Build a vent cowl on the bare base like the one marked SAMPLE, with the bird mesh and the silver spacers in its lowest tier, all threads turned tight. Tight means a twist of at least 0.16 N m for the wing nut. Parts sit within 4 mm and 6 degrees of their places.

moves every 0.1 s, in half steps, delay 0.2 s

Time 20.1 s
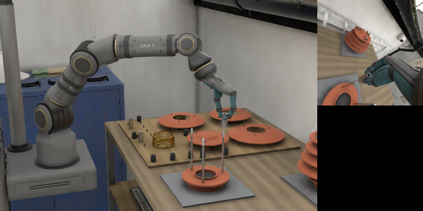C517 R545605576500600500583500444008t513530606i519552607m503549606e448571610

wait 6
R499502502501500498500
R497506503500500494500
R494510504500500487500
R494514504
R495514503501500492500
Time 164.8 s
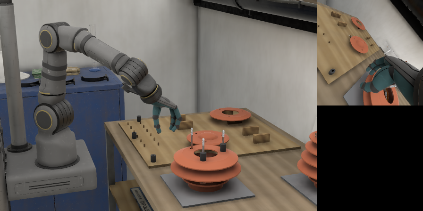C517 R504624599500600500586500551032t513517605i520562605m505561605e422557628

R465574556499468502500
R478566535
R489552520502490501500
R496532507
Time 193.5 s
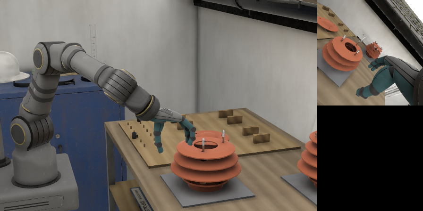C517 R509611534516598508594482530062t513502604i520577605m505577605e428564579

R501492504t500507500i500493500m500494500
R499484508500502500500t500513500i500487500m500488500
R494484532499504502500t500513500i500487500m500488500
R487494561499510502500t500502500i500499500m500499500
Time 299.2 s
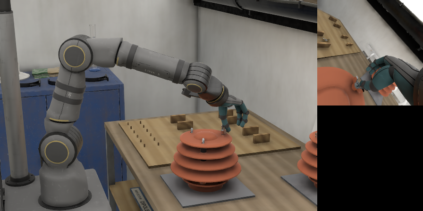C517 R552614577517598511580480556030t515520604i520563605m506563606e449559564

R460500531500476500500t498496500
R479500544500476500500
R498500550499476502500t501497500
R520500542499474502500t502499500
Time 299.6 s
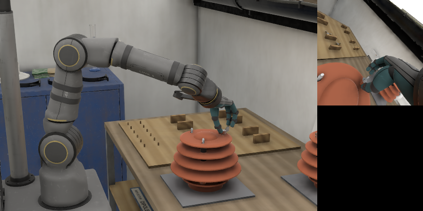C517 R545614578516598514572479566033t510517604i520563605m506563606e446558563

R534500530500474500500t503500500
R542500507500474500500t503502500
R542500488500476500500t502503500
R529500468500476500500t500504500
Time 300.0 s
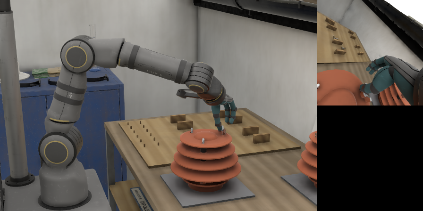C517 R548614584513598516563480575037t512513605i520563605m506563606e450559563

R514502456500476500500
R492502453500476500500t497502500
R473502460500476500500t496499500
R457500478500474500500t496497500
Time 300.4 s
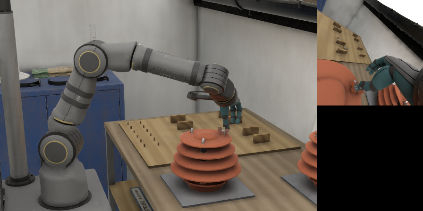C517 R552614581511598517552480583031t516519604i520563605m506563606e459562562

R449500500502474501500t498496500
R455498523500474500500
R469500538500476500500
R489500547500476500500t502498500
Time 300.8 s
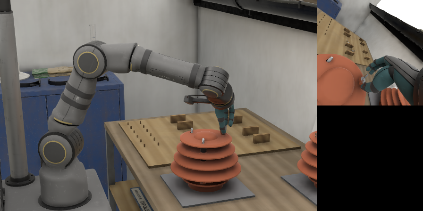C517 R545615578509598519540480589033t511517604i520563605m506563606e459562560

R510500545500476500500
R529500533500474500500t503501500
R541500516500474500500
R542500493502474501500t501504500
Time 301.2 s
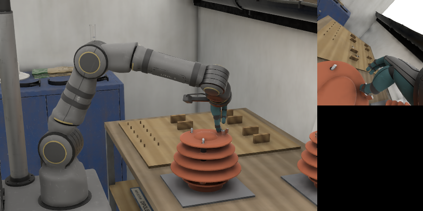C517 R544615584506598519528480594037t512513604i520563605m506563606e459562561

R536500474502476501500
R519500460500476500500t497503500
R501502452500476500500t496501500
R478502457500476500500t495499500
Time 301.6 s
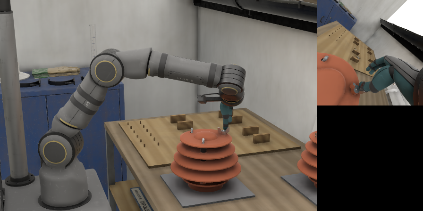C517 R549614584503598521515479597033t516517604i520563605m506563606e469568560

R460500468500474500500
R451500490500474500500t499497500
R452500512500474500500
R462500532500476500500t501497501
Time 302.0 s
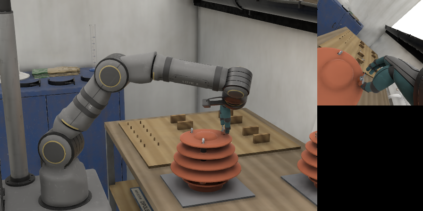C517 R546615578501598521502479598032t511518604i520563605m506563606e472570557

R479498544500476500500t502498501
R502500545499476502500
R521500538499474502500t503502500
R537500521500474500500t502504500
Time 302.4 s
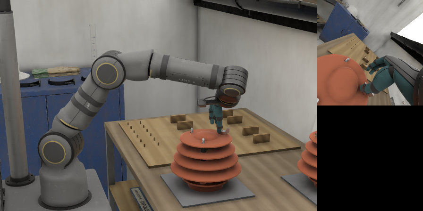C517 R540615582498598520489480597037t511512605i520563605m506563606e470569558

R545500504500474500500t499505499
R540500479500476500500
R527502462500476500500t497502499
R505502451500476500500t496500500
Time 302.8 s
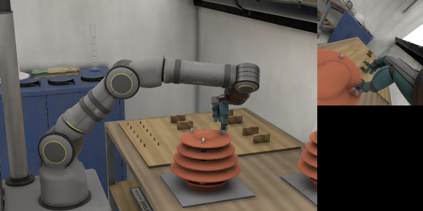C517 R545614585495598520476480595034t516516605i520563605m506563606e478575559

R484502451502476501500
R467500464t498497500
R458500480498490499500
R471500491489496494500t501497500
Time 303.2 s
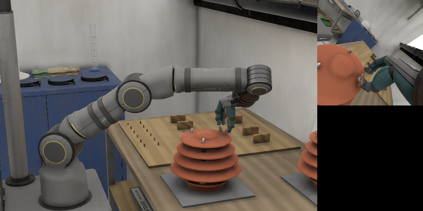C517 R546615579492598519464479591031t511519604i520563605m506563606e485584557

R493500496478498491500
R511500497470500488500t504499501
R521500499469500486500t505500501
R517500499476500490500t502501500
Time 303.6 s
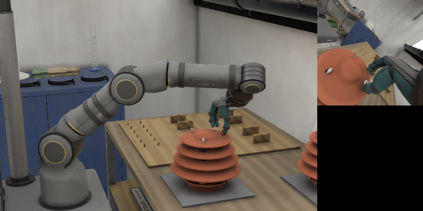C517 R542615577494599513461486591035t510515604i520563605m506563606e481579557

R511500499485500493500
hold
hold
hold
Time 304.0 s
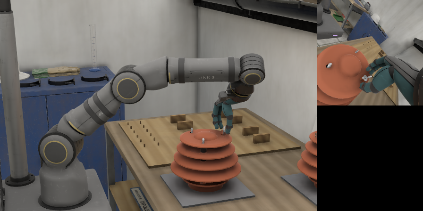C517 R545615576500600500460499592034t513516604i520563605m506563606e481579560

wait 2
R500498500500540500500
R500498500500580500500
R500498500500616500500
R499498497500630500500
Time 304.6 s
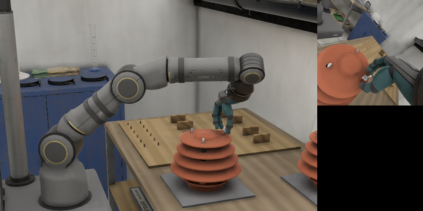C517 R545615576500600500463500593034t513516604i520563605m506563606e481578560

R499500497500634500500
R499500497500634500500
R499500497501634498500
R501500498501634498500
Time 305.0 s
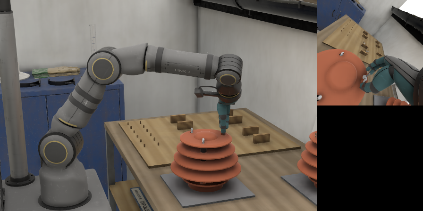C517 R545615576499600499526501597034t513516604i520563605m506563606e464565561

R501498498501634498500
R502498501501632498500
R502496501501628498500
R504496501501624498500
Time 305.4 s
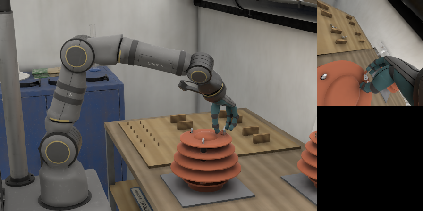C517 R545615576499600499583502556034t513516604i520563605m506563606e448558564

R504496501501626496500
R504498501499628497500
R504498499497606495500
R505496497497570495500
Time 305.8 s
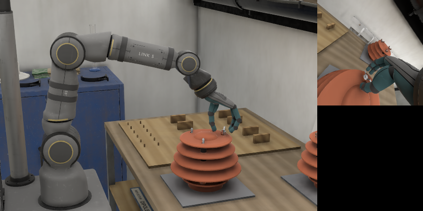C517 R544615576498600501600502492034t513516604i520563605m506563606e442557566

hold
hold
hold
hold
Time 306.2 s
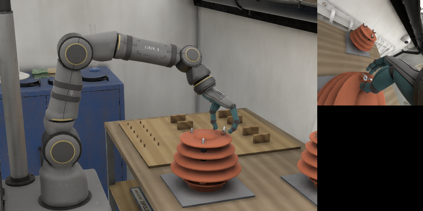C517 R545615576500600500586500448034t513516604i520563605m506563606e445558568

R502502501i500498500m499498500
R504504501501498503500t500504500i500495500m499494500
R503504503i500495500
R503504503t500504500i500495500m500495500
R503504503500500500500t500504500i500496500
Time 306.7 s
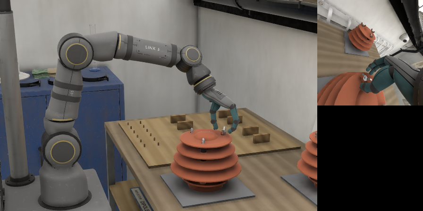C517 R545615576500600500585500447032t513516604i520561605m505561606e446558568

R502506501t500504500
R502508501t500501500i499498500m500498500
R502508501t500507498i499495499m500495498
R502506501t500501500i500499500m500499500
